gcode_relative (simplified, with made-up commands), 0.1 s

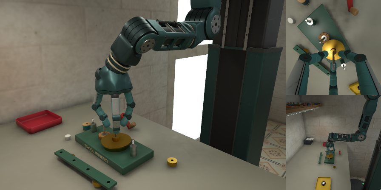R 409 3 90, 0 0 -100, -62 78 0, 33, tips 0 -25 152, 21 12 153, -22 12 153. Base. Camera 628 484 340, -51 -80 -31, -84 54 0

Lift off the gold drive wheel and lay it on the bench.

G91 G1 X0.2 Y0.2 Z-0.6
